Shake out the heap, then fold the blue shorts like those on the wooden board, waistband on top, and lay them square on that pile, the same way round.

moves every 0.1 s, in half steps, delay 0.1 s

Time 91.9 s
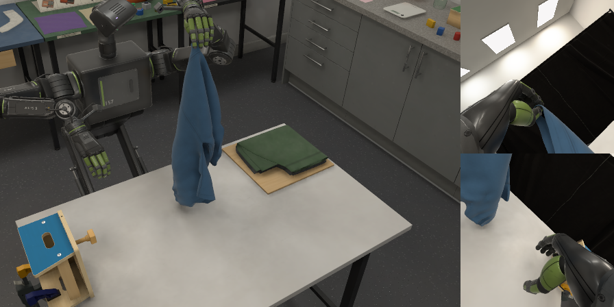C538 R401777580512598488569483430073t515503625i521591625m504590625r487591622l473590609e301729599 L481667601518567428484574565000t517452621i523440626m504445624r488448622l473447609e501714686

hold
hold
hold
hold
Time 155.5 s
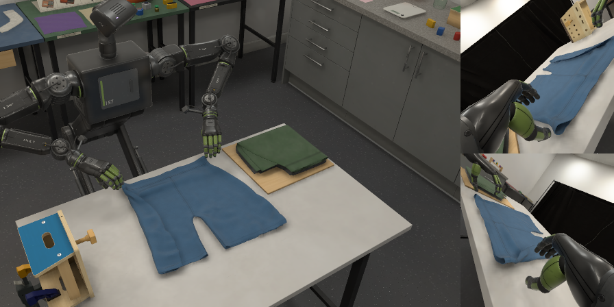C538 R406809598543589488586455475056t515511624i521582625m504583625r488583622l472585609e291757605 L492809652504588453493547588064t515498624i521419625m504419625r488419622l472418610e507749763

R515452484504522510500e523494475 L524454487510510502500
R519454479506526510500 L526458485510510500500t500499500
R525456477506526508500 L527458479508510500500
R531458473506526506500 L531458473508508500500i500499500r500499500l500499500
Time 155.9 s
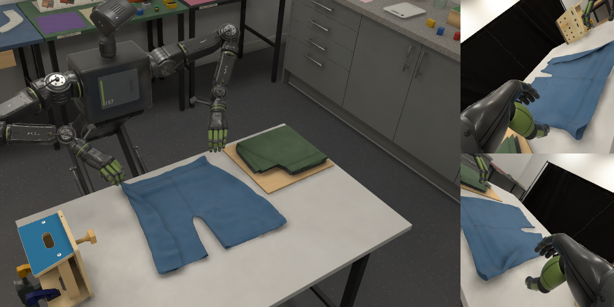C538 R409799593533593485583463458057t515511624i521583625m504583625r488583622l472586609e296755601 L497799650500592460501540592059t515491624i521417625m504417625r488417621l472414610e507734759

R539456469504528506500 L535458467508508500500m500499500r500499500
R543456465504528508500 L539458463508510500500t500501500i500499500r500498500l500499500
R549458462506526508500 L543456459508510500500r500499500
R553458460506526506500e595482459 L545456455508508498500i500499500m500499500r500499500l500499500
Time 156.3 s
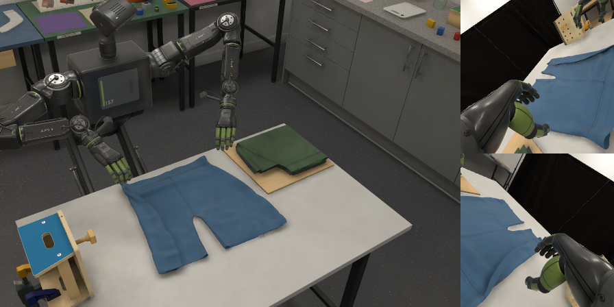C538 R418790586525595482575470441057t515511624i521583625m504583625r488583622l472586609e310756590 L504790642498594466508534594060t515491625i521416625m504416625r488415621l472413609e507716747

R559456460504528506500 L544456451508508498500e484442422
R563456458504528508500 L546456449508510500500t500501500i500499500m500499500r500499500e481450417
R569458456506526508500 L548456444506510500500
R567458456504524506500 L546456443506508498500e490482426
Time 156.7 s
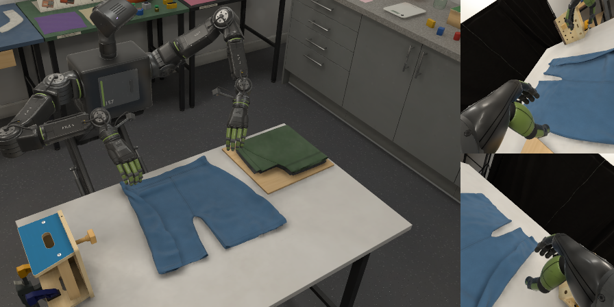C538 R431781577515597483562477425057t515511624i521583625m504583625r488583622l472586609e332752582 L514781631495596472515528595061t515492625i521415625m504415625r488414621l472412609e504703729

R539474475502516504500 L527474465e497496456
R512488494
L496494504500500500500
L496496504
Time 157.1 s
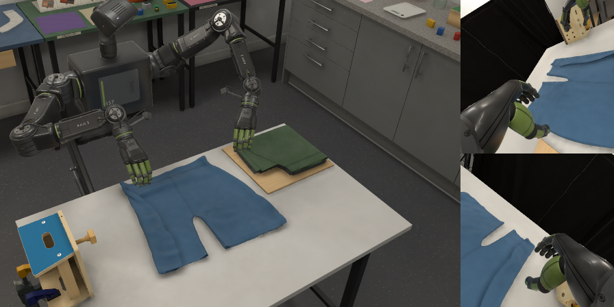C538 R439777572511598483555480419057t515511624i521583625m504583625r488583622l472586609e346748580 L520777625495597475518526595062t515492625i521415625m504415625r487414621l472412609e502700719

hold
hold
R498500500
L498498500
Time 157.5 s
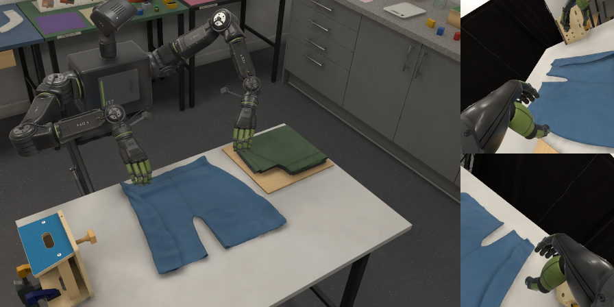C538 R439777572511598483555480419057t515511624i521583625m504583625r488583622l472586609e346749580 L520777625495597475518526595062t515492625i521415625m504415625r487414621l472412609e502700719

R496498502 L500498500
R496498500
L498498500
hold
hold
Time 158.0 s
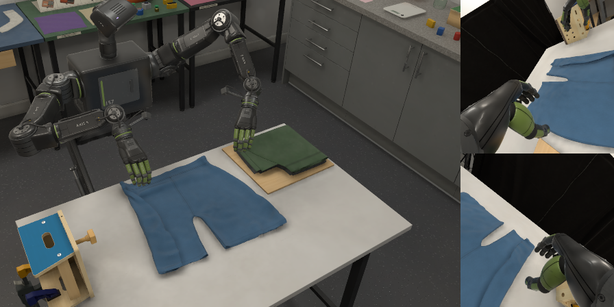C538 R439777572511598483555479419057t515511624i521583625m504583625r488583622l472586609e345749580 L520777624495597475518526595062t515492625i521415625m504415625r487414621l472412609e502701719

B504501500
B515504500
B527507500
L506504494500500500500 B535509500
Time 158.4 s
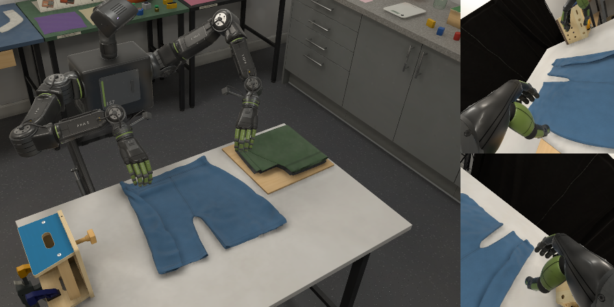C538 R440776571512598483555479419057t515511624i521583625m504583625r488583622l472586609e347749578 L521776623495597474518526595062t515492625i521415625m504415625r487414621l472412609e504701717

B534509500
B525506500
hold
hold
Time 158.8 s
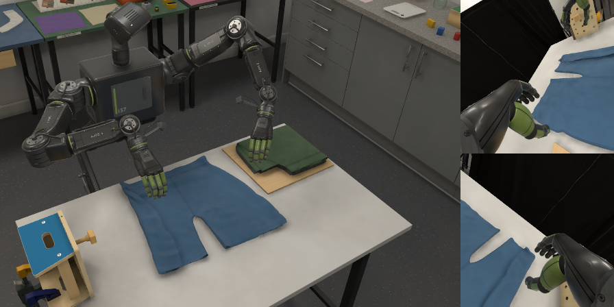C538 R453778560511598484555480419057t515511624i521583625m504583625r488583622l472586609e358749569 L534778612494597475518525595062t515492625i521415625m504415625r487414621l472412609e515701707

hold
hold
L508506494
R506506494
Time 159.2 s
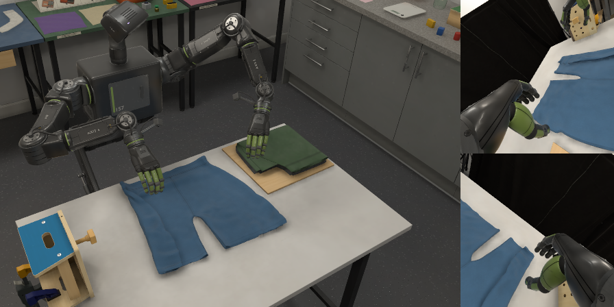C538 R450776562512598483555479419057t515511624i521583625m504583625r488583622l472586609e358749569 L532776614495597474518526595062t515492625i521415625m504415625r487414621l472412609e515700708

hold
hold
hold
hold
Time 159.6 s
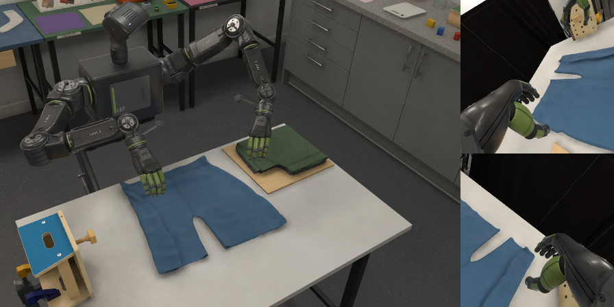C538 R451777561511598483555480419057t515511624i521583625m504583625r488583622l472586609e358749569 L533777613495597474518526595062t515492625i521415625m504415625r487414621l472412609e515701708

R516518493496514498500l501499500
R534538485492528496500t500501500i500499500m500499500r500499500
R540544485490532498500
R536540487488532498500m500500501l500499500
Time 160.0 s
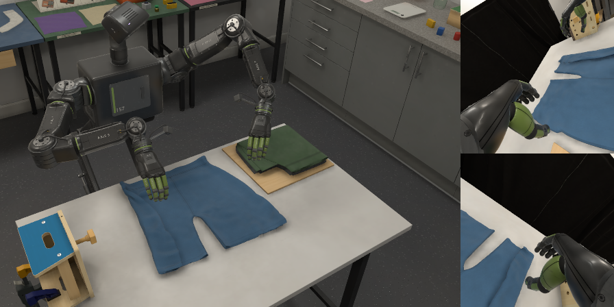C538 R456782558510597478544475413056t515511624i521582625m504582625r488583622l473585609e364751569 L532777613495597475518526595062t515492625i521415625m504415625r487414621l472412609e515701708

R532540487488532496500m500499500r500499500
R528538485490532496500t500501500l500499500
R526538485490530496500i500499500
R524538485488530496500r500499500l500499500
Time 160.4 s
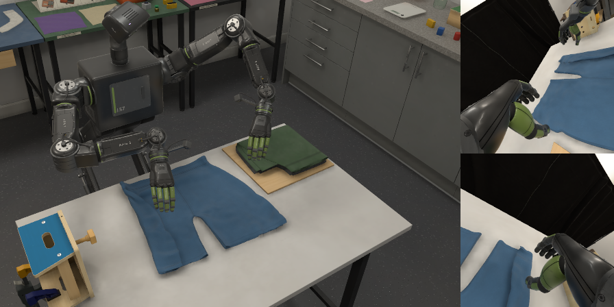C538 R463791555505595468521467408055t515512624i521582625m504582625r488582622l473584609e379756571 L533777613495597475518526595062t515492625i521415625m504415625r487414621l472412609e515701708

R520538485488532496500t500505500i500497500m500498500e561518522
R516536486490532496500t500501500i500499500m500499500
R513534484492526498500
R511534484492520500500
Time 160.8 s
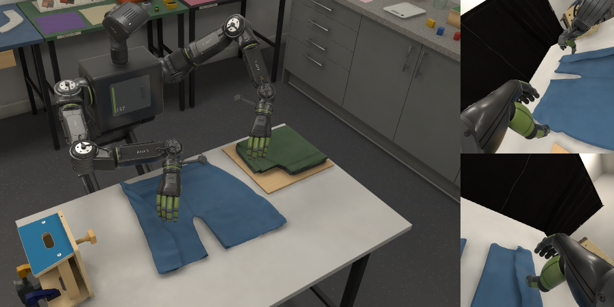C538 R468800551499591460498460409051t515515624i521580625m504580625r488581622l473583609e391761576 L533777613495597475518526595062t515492625i521415625m504415625r487414621l472412609e515701708

R510532486492520500500
R508534486492520502500
R508532486494518502500
R506532486494518500500
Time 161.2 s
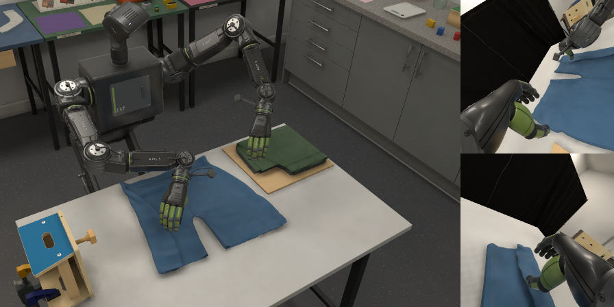C538 R470807547491589455485454412052t515514624i521580625m504580625r488581622l473583609e400766581 L533777613495597475518526595062t515492625i521415625m504415625r487414621l472412609e515701708

R504530486492518500500
R502528488494518500500
R500514494496510500500
hold
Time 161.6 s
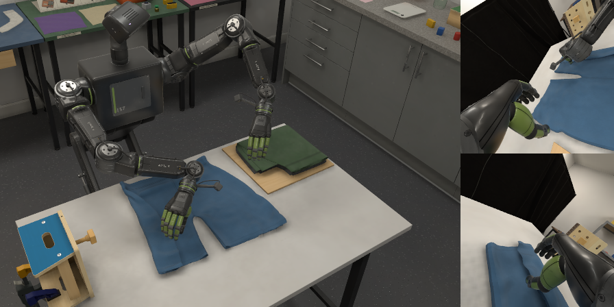C538 R471814544485587453474450417052t515514624i521580625m504580625r488581622l473583609e408770588 L533777613495597475518526595062t515492625i521415625m504415625r487414621l472412609e515700708

R498498500
hold
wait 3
R496496502
hold
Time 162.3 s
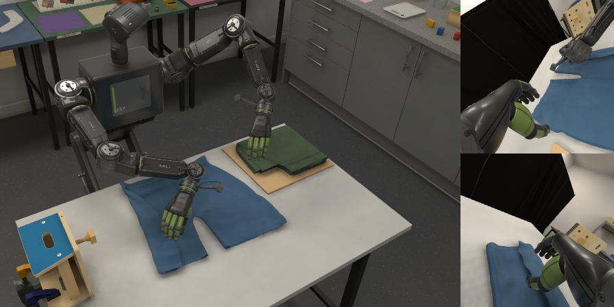C538 R471814544485586452474450417052t515514624i521580625m504580625r488581622l473583609e409770589 L533777613495597475518526595062t515492625i521415625m504415625r487414621l472412609e515700708

hold
hold
R498506500
R496516498
R496520496
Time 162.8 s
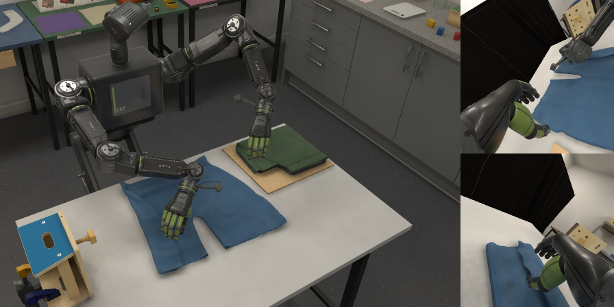C538 R471814544485586452474450417052t515514624i521580625m504580625r488581622l473583609e409771589 L533777613495597475518526595062t515492625i521415625m504415625r487414621l472412609e515700708

R494516494
R494510492
R492506490
R490502490
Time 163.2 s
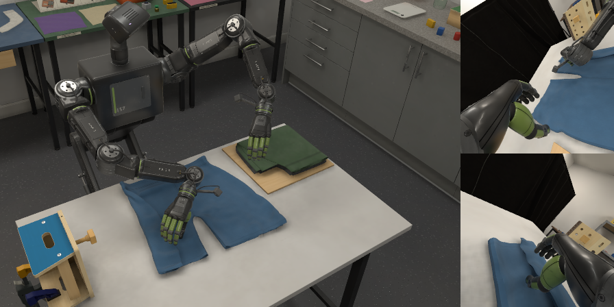C538 R470818543485586452474450417052t515514624i521580625m504580625r488581622l473583609e408773589 L533777613495597475518526595062t515492625i521415625m504415625r487414621l472412609e515701708

R486500488t500501500r500496500l500496500
R484498485t500500501r500499500l500499500e490490488
R479498481t500501500r500496500l500496500e488490486
R479496481i500499500m500499500r500501500l500501500e486498488
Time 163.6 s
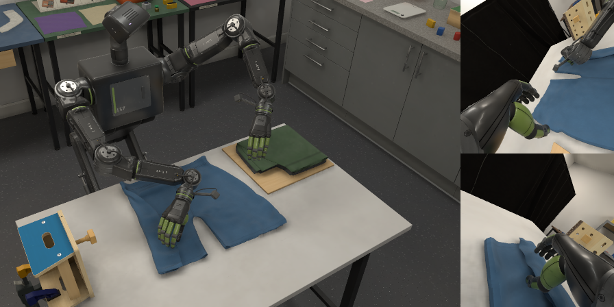C538 R468819540485586452474450417052t515514624i521580625m504580625r488579622l473581609e406772588 L533777613495597474518526595062t515492625i521415625m504415625r487414621l472412609e515701708

R482498485r500497500l500498500
R484498487r500502500l500502500
R488496492
R492496496
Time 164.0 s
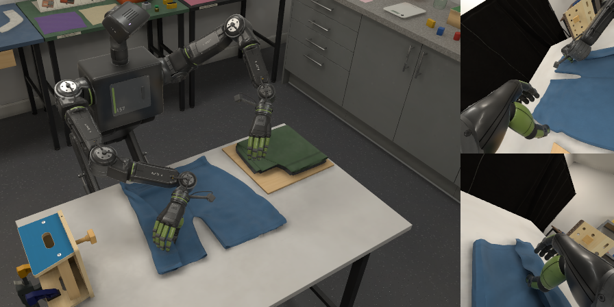C538 R465819536485587452474450417050t515515624i521579625m504580625r488578622l473580609e403772585 L533777613495597475518526595062t515492625i521415625m504415625r487414621l472412609e515701708

hold
R498498500
Rt500503500i500499500m500499500r500494500l500495500
Rt501510499i499495500m500497500
R498498502t500504500i500498500m500499500l500495500
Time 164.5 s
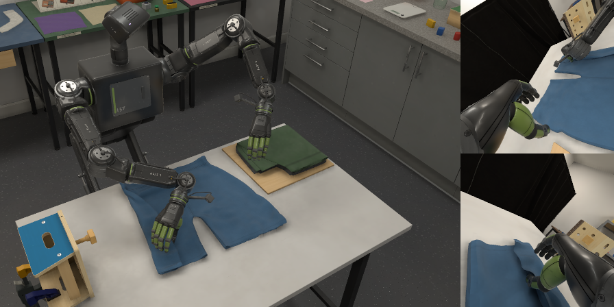C538 R464819536485587452474450417050t515515624i521579625m504579625r488579622l473580609e402772585 L533777613495597475518526595062t515492625i521415625m504415625r487414621l472412609e515701708

Rt500511499i500494500m500496500r500497500l500497500
R498498502t499500500i500499500m500499500r500497500l500497500
R498498504t500507499i500495499m500497499r500497500l500497500
R498500504t500498501i500499500m500499500r500497500l500497500
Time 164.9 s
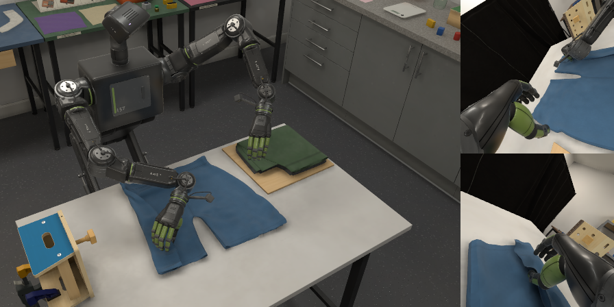C538 R464819536485587452474450417036t515524624i521574625m504576625r488573622l473575609e402772585 L533777613495597475518526595062t515492625i521415625m504415625r487414621l472412609e515701708

R500500506t501506500i500496500m500498500
R500500506t500499501m500497501
R498500506m500496500
R498500506500502500500t499500500i500496500m500495500r500498500l500497500
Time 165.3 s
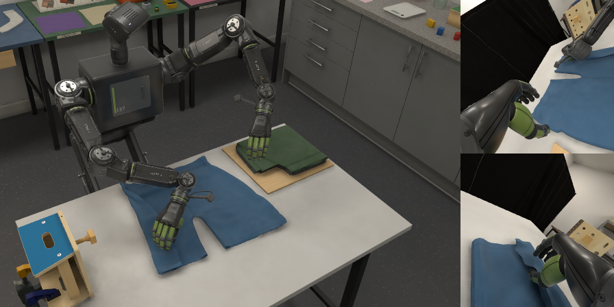C538 R464819537485586452474450417031t516527624i521570625m504574625r488570622l473572609e403772585 L533777613495597475518526595062t515492625i521415625m504415625r487414621l472412609e515701708

R498500508m500495500
R498502508t500504500i500496500m500495500r500496500l500496500
R500502508t500501500i500499500m500498500r500495500l500496500
R500500508t501508498i500497499m500498499r500495500l500495500
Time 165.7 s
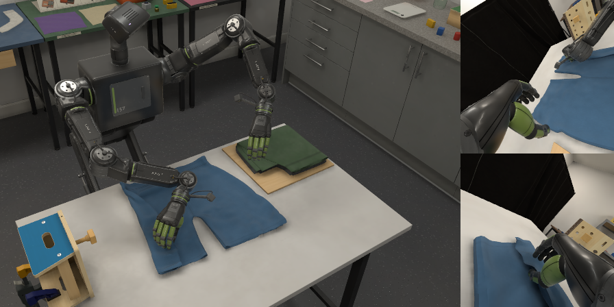C538 R465820538484586452474450418025t515527624i521566625m504567625r488567622l473569609e403773586 L533777613495597475518526595062t515492625i521415625m504415625r487414621l472412609e515701708

R500500508t500503500i500497500m500495500l500497500
R498500508r500496500l500496500
R498500506t499500501i500498501
R498500506t500503500i500497500m500495500r500495500l500495500
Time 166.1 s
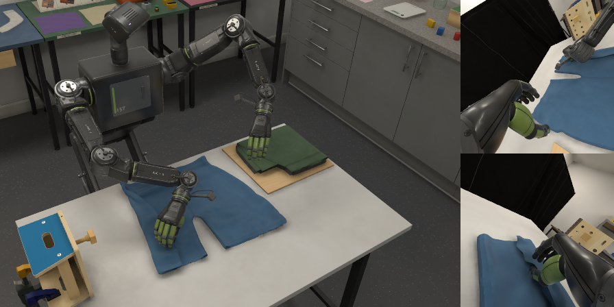C538 R465820540484586452474450418017t515531624i521563625m504563625r488562622l472564609e404773586 L533777613495597475518526595062t515492625i521415625m504415625r487414621l472412609e515701708

Rt500504500i500496500m500495500
R498498504t500504500i500495500l500498500
Rt500504500i500496500m500495500r500495500l500495500
Rt500504500i500495500m500495500r500495500l500495500
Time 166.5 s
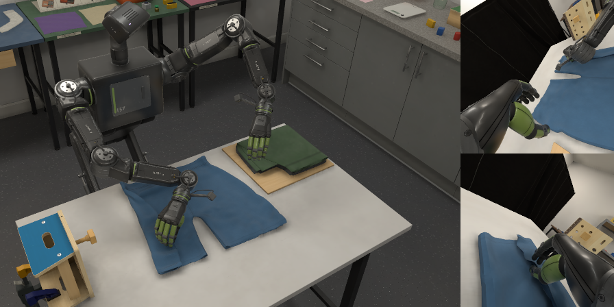C538 R465821541484586452474450418009t515535624i521559625m504557625r488557622l472559609e404774586 L533777613495597475518526595062t515492625i521415625m504415625r487414621l472412609e515701708

R498498502t500504500i500495500m500495500r500495500l500495500
Rt500504500i500495500m500495500r500495500l500495500
Rt500504500i500495500m500495500r500495500l500495500
R498498500t500505500i500494499m500494499r500496500l500496500
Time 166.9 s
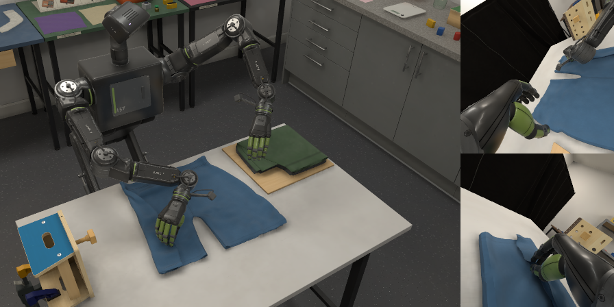C538 R465821541484586452474450418000t515538625i521554626m504552626r488551622l472553609e404774586 L533777613495597475518526595062t515492625i521415625m504415625r487414621l472412609e515701708

Rt500507500i500493498
Rt500509498m500496498
Rt501521492i498488496m501493497
Rt503532485i497482492m501490495
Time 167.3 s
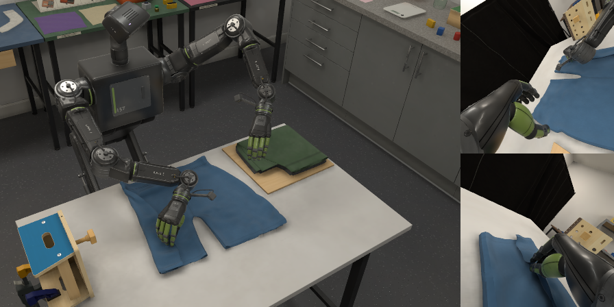C538 R465821541484586452474450418000t515538626i522552626m504550627r488548622l472550609e404774586 L533777613495597475518526595062t515492625i521415625m504415625r487414621l472412609e515701708

Rt504535482i498480491m501489494
hold
hold
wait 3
R498492500504500498500
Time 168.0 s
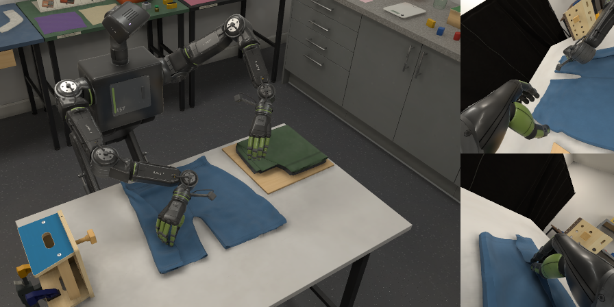C538 R465821541484586452474450418000t515541625i520552626m502547625r488547622l472549609e404774586 L533777613495597475518526595062t515492625i521415625m504415625r487414621l472412609e515701708

R498486500508500496500t504528487i499483493m503493496r500501500l500501500
R496486500508500496500t502512494i500495497m502502498r500504500l499506500
R496488500508500498500t500501499i500501499m501506500r500507500l500508500
R496488500508500498500t499488500i499512500m500515500r500516500l500513500
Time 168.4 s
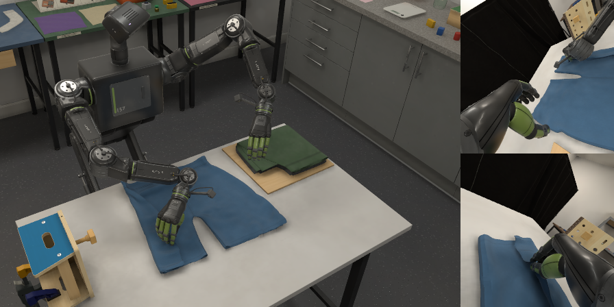C538 R465819541486588456473453416000t516541625i522552626m504548626r488548622l472550609e403773585 L533777613495597475518526595062t515492625i521415625m504415625r487414621l472412609e515701708

R498488500508500498500t499493500i499505499m500509500r500508500l501506500
R498492500510500498500t499485500i499514499m500513500r500512500l500511500
R498494498510500496500t500495500i500504500m500504500r500504500l500505500
R496494496510500496500t500491500i500509500m500509500r500509500l501509500
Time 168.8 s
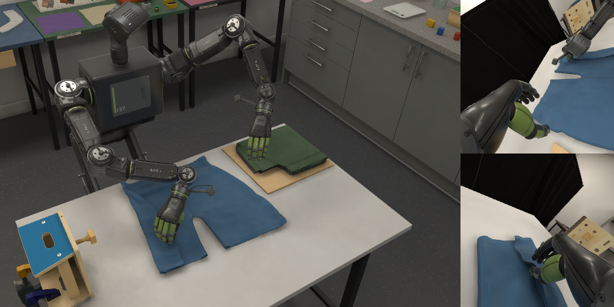C538 R465818542487592462472460413015t515532624i521562625m504562625r488561622l472563609e402771584 L533777613495597475518526595062t515492625i521415625m504415625r487414621l472412609e515701708

R496496494510500496500t500496500i500504500m500505500l501506500
R498496490510500496500t500492500i500507500m500508500r500508500l500509500
R500496488510500496500t500496500i500504500m500504500l500505500
R500496488510500496500t500493500i500507500m500506500r500507500l500507500
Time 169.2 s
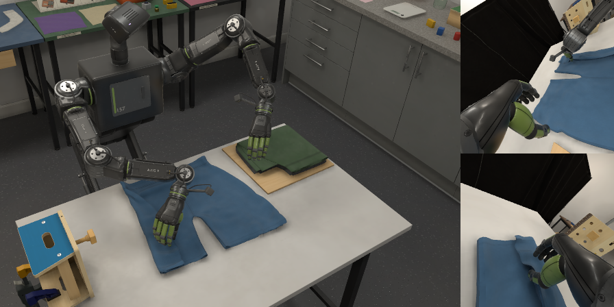C538 R465817540490595469471468410033t515523624i521570625m504571625r488571622l473573610e400770583 L533777613495597475518526595062t515492625i521415625m504415625r487414621l472412609e515701708

R500496490510498496500
R498498490512500498500t500493500i500506500m500506500r500506500l500506500
R498498490510500498500i500504500
R498500494506500498500
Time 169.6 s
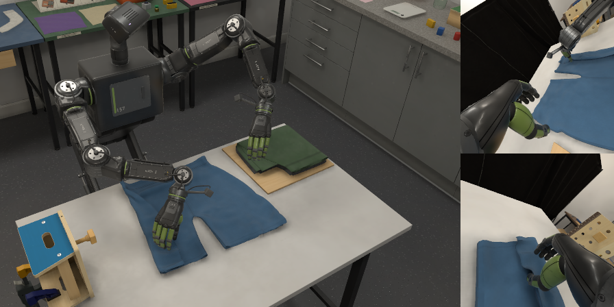C538 R466817538493597478470476407047t515516624i521578625m504577625r488578622l473580610e400769582 L533777613495597475518526595062t515492625i521415625m504415625r487414621l472412609e515701708

R496504496
R496510498
R496514498
R496516498e502502502
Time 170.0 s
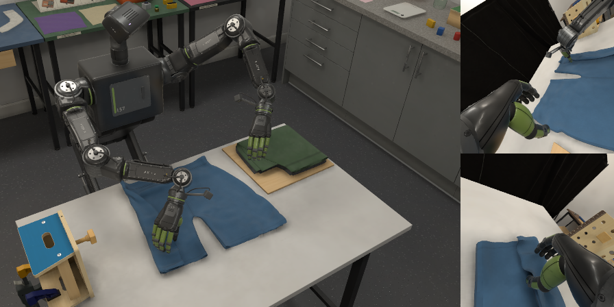C538 R466819537493598480470479407052t514513624i521580625m504580625r488580622l473582610e400770582 L533777613495597475518526595062t515492625i521415625m504415625r487414621l472412609e515701708

R496516500
R498508500
hold
hold
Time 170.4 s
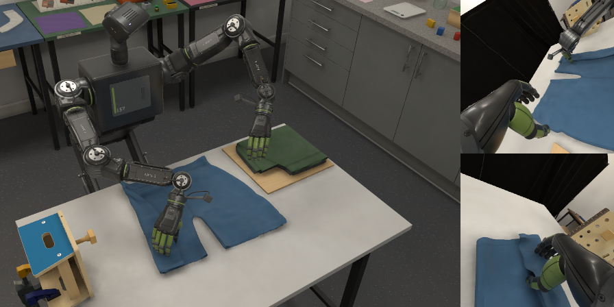C538 R465822537493598480470479407052t514514624i521580625m504580625r488580622l473582610e400770583 L533777613495597474518526595062t515492625i521415625m504415625r487414621l472412609e515701708

Rt501499500
Rt501502500r500496500l500496500
R498500502502500498500t501508500i500496500m500498500r500494500l500494500
Rt502515498i500493499m500496499
R496500502502500500500t502525495i500487498m500493499
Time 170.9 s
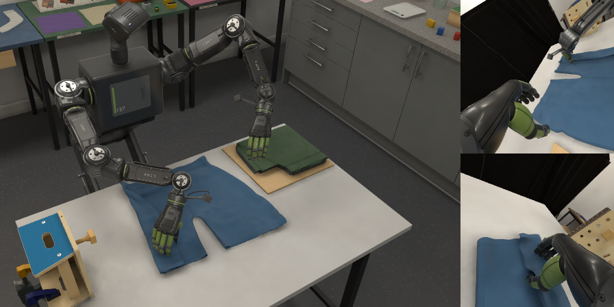C538 R466822537494598481470480407046t515518624i521578625m504579625r488576622l473578610e400771583 L533777613495597475518526595062t515492625i521415625m504415625r487414621l472412609e515701708

R496498502504500500500t503529491i500484497m500490498r500497500l500497500
R498498504504500498500t502522493i500486497m500490498r500495500l500495500
R500498504502500498500t501510497i500492499m500492499r500493500l500493500
R498500504502500498500t499499502i500497500r500493500l500493500
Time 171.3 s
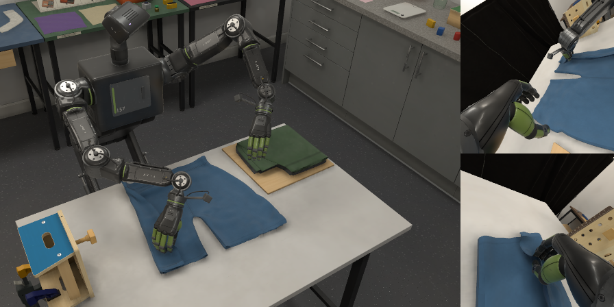C538 R466822537495599484470483406003t517547617i521562622m504568623r488571622l473573610e399771582 L533777613495597475518526595062t515492625i521415625m504415625r487414621l472412609e515701708

R498498504504500498500t499495504i500498501m500498501r500493500l500494500
R498498502t499494504i500499501m500499501r500495500l500495500
R498498502504500500500t499497502m500498501r500496500l500496500
R498500504i500499500r500496500l500496500
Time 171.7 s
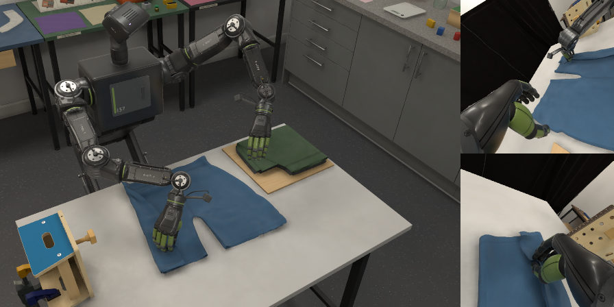C538 R466822538495599486470485406007t516541621i521561624m504565624r488563622l472565610e399771582 L533777613495597475518526595062t515492625i521415625m504415625r487414621l472412609e515701708

R500498506t500501500i500498500m500497500l500496500
R500498506t500505498i500496499m500497499r500497500
R498498504t501508497i500495498m500496499
R498500504t502516493i500490496m500494498l500499500
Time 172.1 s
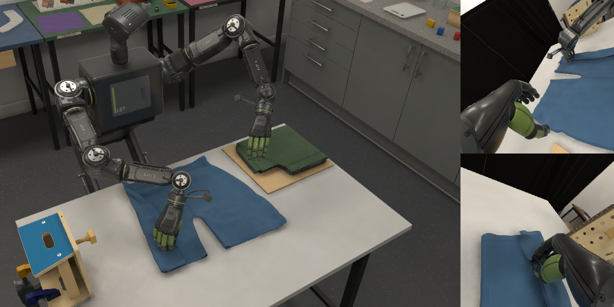C538 R466823539495599487470486406002t516543621i521559624m504561624r488559622l472561610e399771582 L533777613495597475518526595062t515492625i521415625m504415625r487414621l472412609e515701708

R498500504t502517492i499490496
R498498506t502517492i499489496m500496499r500499500l500499500
R498498506t502517492i499488496m501497499r500498500l500499500
R498500504i500487496m501497499l500498500
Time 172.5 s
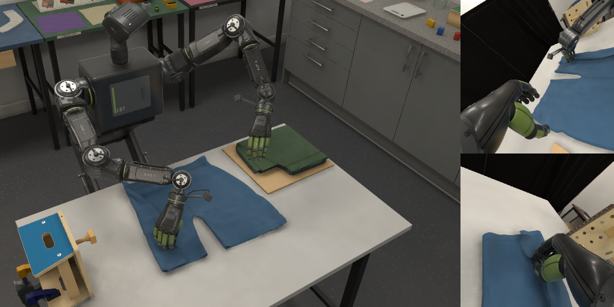C538 R466823540495599487470486406000t516545620i520559624m504557623r488558622l472560610e399771583 L533777613495597475518526595062t515492625i521415625m504415625r487414621l472412609e515701708

R498500504t502518491i500486495m500496499r500498500
Ri499485495l500498500
R498498502m500495499r500498500
hold
Rt503519491i500484495l500499500
